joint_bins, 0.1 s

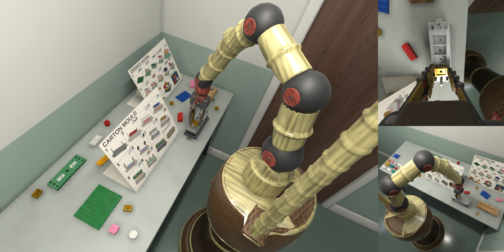R joints 26 11 47 95 0 26 55, 463 -210 99, 0 0 -100, -99 -16 0, 35. Torso joints 299. Base. Camera 99 542 993, 31 -58 -75, -81 -58 11

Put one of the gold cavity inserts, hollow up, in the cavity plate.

128 129 128 128 128 127 128 0 128 128 128 128
